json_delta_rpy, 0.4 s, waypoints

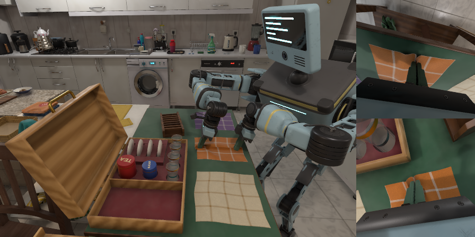R 527 -190 817, 25 -19 -95, -60 -80 0, 2. L 393 -80 817, 24 -19 -95, 61 79 0, 2. Base. Camera 1048 425 1386, -48 -75 -46, -84 55 -1

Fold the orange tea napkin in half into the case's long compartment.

{"right": {"position": {"x": 0.4, "y": 0.1, "z": 24.0}, "rotation": {"roll": 0.0, "pitch": -0.1, "yaw": 0.0}, "grip": 0.00}, "left": {"position": {"x": -0.1, "y": -0.2, "z": 24.9}, "grip": 0.00}, "base": {"forward": 0.2, "left": 0.1, "turn_left": 0.0}}
